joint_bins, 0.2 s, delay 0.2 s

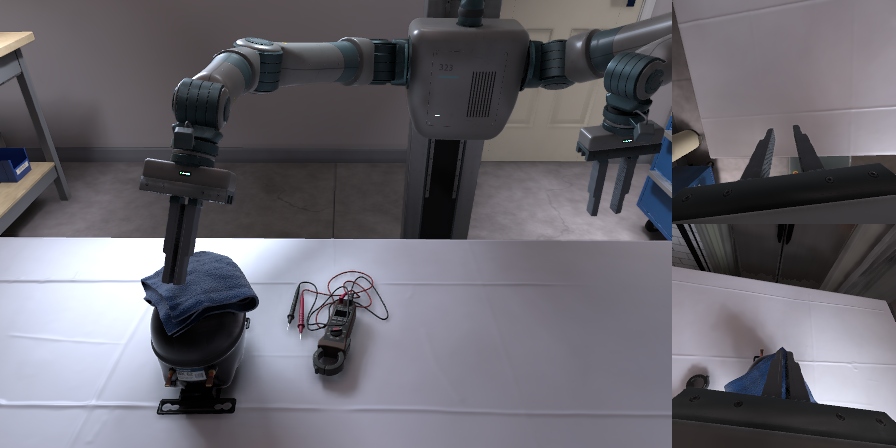R joints 106 39 -104 44 -89 61 7, 899 -526 247, 58 -11 -81, -5 -99 10, 6. L joints 124 34 -118 102 -67 83 66, 588 215 206, -1 10 -99, 12 -99 -10, 34. Torso joints 573. Camera 1460 -239 733, -83 -7 -56, -8 100 0

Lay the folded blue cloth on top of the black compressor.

123 126 129 123 128 123 125 14 128 128 128 128 128 128 128 68 128
